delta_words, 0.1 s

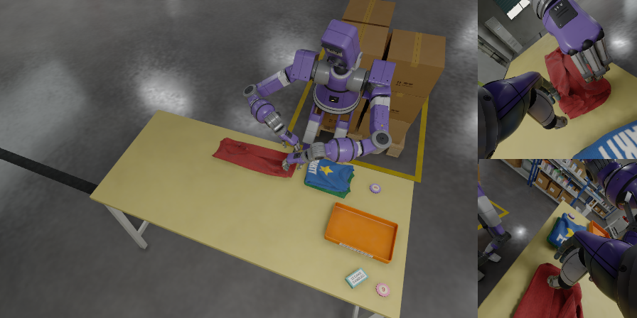R 211 1335 1057, 0 100 1, 91 0 -41, 39, tips 15 19 124, 21 74 125, 4 74 125, -13 75 122. L 216 1336 929, 1 100 1, 94 0 -35, 39, tips 15 -20 125, 21 -74 126, 4 -74 126, -13 -74 121. Base. Camera 1432, -4 80 60, 100 5 0

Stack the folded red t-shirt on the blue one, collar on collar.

R right 13 down 24 near 4 ccw 1 close 1t500500500m500499500r500499500 L left 19 down 24 away 7 tipnear 1 cw 2 close 1t500500500i500500500m500500500r501500500 B500500500
